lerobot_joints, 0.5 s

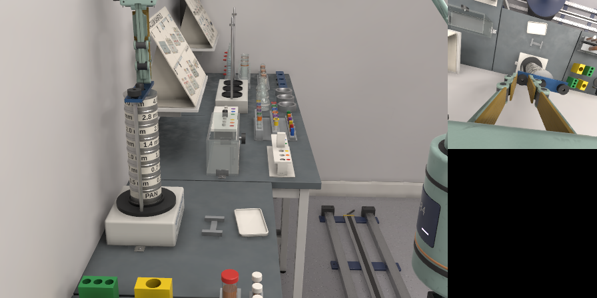R joints 7 32 89 0 59 168, 837 -95 398, 0 0 -100, -10 100 0, 31. Torso joints 150. Camera 594 1161 703, 3 -93 -37, -100 -4 0
{"j1.pos": 6.7, "j2.pos": 32.5, "j3.pos": 88.8, "j4.pos": -0.2, "j5.pos": 58.8, "j6.pos": 167.8, "grip.pos": 17, "t1.pos": 150.0}

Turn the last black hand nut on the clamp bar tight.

{"j1.pos": 6.7, "j2.pos": 32.4, "j3.pos": 88.8, "j4.pos": -0.2, "j5.pos": 58.7, "j6.pos": 168.1, "grip.pos": 26, "t1.pos": 150.0}
